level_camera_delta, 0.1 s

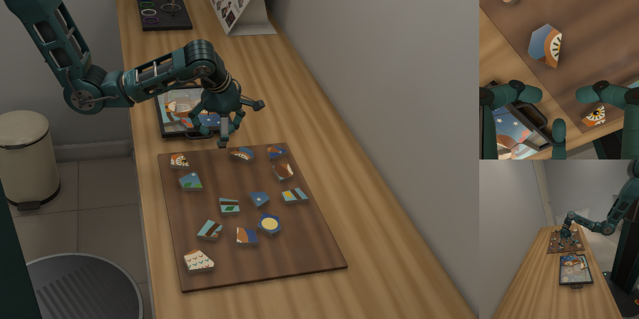R -1 748 1005, -3 100 -3, -75 -4 -66, 47, tips 0 -32 137, 27 16 137, -28 16 137. Base. Camera 809, 4 63 78, 100 -7 0

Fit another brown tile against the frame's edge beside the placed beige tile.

R499500434500507499501t500500500i501501500m500501500 B500500500
